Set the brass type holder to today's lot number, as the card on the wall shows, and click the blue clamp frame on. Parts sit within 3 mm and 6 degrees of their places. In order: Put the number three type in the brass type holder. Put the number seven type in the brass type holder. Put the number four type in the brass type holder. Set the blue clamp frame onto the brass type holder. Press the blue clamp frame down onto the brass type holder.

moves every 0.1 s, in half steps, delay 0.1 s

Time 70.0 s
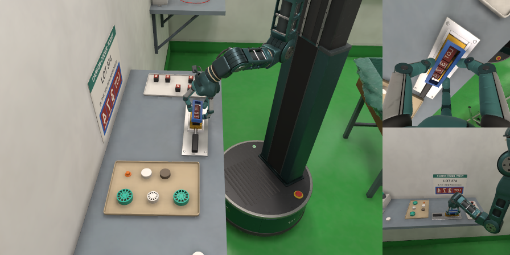C544 R510699482483599500598517495049t500466653i528516651m472516652e584660524

Ri498496500m503495499
Ri498496499m503495499
R499504498i498496499m503495499
R499508498i498496499m503495499
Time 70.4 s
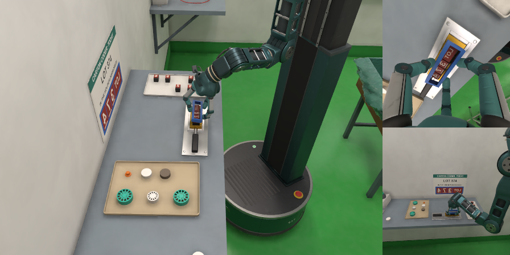C544 R510699482483599500598517495049t500466653i528516652m472516652e584660524

R500510500501500502500i498496499m503495499
R498510501i498496499m503495499
Ri498496499m503495498
R494502502i498496499m503495498
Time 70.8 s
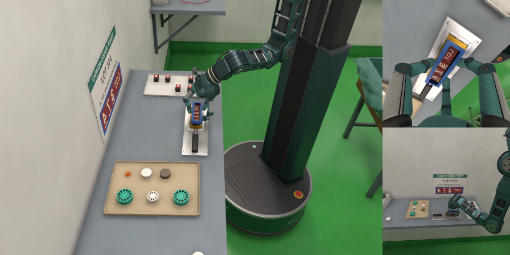C544 R510701481482598501598518496049t500466653i528516652m472516652e584660525

R494500499501500497500i498496499m503495499
R494500499501500494500i498496499m503495499
R496500498499500488500i498496499m503495499
R494502499499500484500t500508498i498496499m503495499
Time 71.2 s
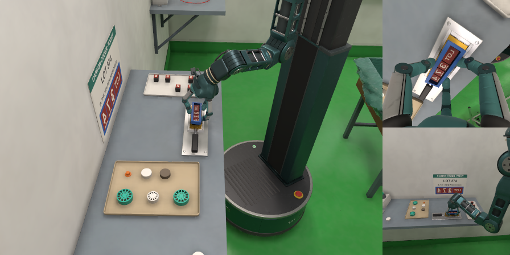C544 R509701481485599501599515496049t500466653i528516652m472516652e583660524

R496504501499500484500t500507498i498496499m503495499
R497506499500498486500i498496499m503495499
R500508500i498496499m503495499
R500510500499500496500i498496499m503495499
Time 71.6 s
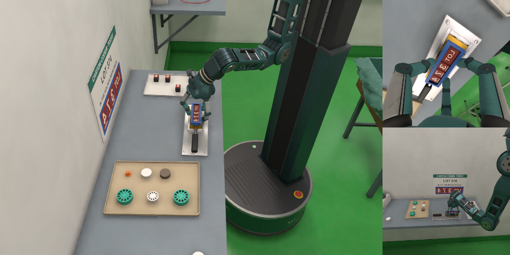C544 R509702481496600500600504496049t500466653i528516652m472516652e580660521

Ri498496499m503495499
Ri499496499m503495499
Ri499496499m502495498
Ri499496499m502495498
Rt500505499i499497500m502496499
Rt500502499i500499500m501499500
